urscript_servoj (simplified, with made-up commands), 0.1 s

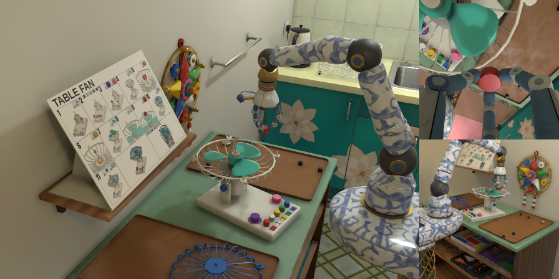R joints -6 21 -21 92 7 68 73, 514 -84 269, 0 -1 -100, 1 -100 1, 30, tips 0 -23 146, 21 12 146, -20 12 146. Torso joints 542. Base. Camera 95 1341 1007, 35 -81 -47, -91 -41 2
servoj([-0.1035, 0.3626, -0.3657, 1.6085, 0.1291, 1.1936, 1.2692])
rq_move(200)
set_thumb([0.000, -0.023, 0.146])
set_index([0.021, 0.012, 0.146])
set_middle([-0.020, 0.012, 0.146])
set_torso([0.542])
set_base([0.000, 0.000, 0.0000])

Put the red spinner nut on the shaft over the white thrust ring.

servoj([-0.1851, 0.3973, -0.3355, 1.5005, 0.1326, 1.2662, 1.3897])
rq_move(227)
set_thumb([0.000, -0.013, 0.143])
set_index([0.008, 0.005, 0.140])
set_middle([-0.007, 0.004, 0.141])
set_base([0.000, 0.000, 0.0001])
